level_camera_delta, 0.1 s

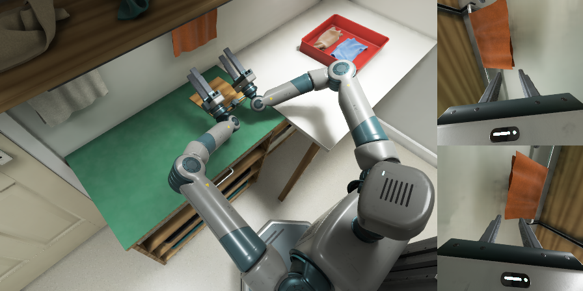R 28 691 885, -59 -48 65, 32 -88 -36, 51. L -106 692 765, -59 -48 65, -32 88 35, 48. Base. Camera 903, 0 85 52, 100 0 0

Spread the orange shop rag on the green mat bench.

R489495524507500506500 L490495526507501506500 B500500500
